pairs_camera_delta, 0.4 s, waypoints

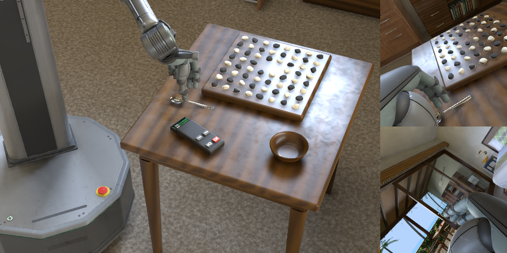R -556 34 1088, 96 5 -28, -25 57 -78, 114, tips 18 -13 147, 25 124 148, 5 125 149, -15 125 145, -33 123 122. L -5 -110 1862, 11 81 57, -34 57 -75, 46, tips 18 -24 148, 28 -88 149, 7 -87 149, -12 -48 79, -26 -46 71. Camera 1316, -2 -72 -70

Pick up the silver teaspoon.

R: position x=+0 y=+0 z=+0 rotation rx=-0.1 ry=+0.0 rz=+0.0 | L: position x=-35 y=-2 z=+12 rotation rx=+5.4 ry=-8.7 rz=-0.1 grip=+1 thumb thumb_x=+0 thumb_y=+0 thumb_z=+0 index index_x=+0 index_y=+0 index_z=+0 middle middle_x=+0 middle_y=+0 middle_z=+0 ring ring_x=-1 ring_y=+0 ring_z=+0 little little_x=+0 little_y=+0 little_z=+0
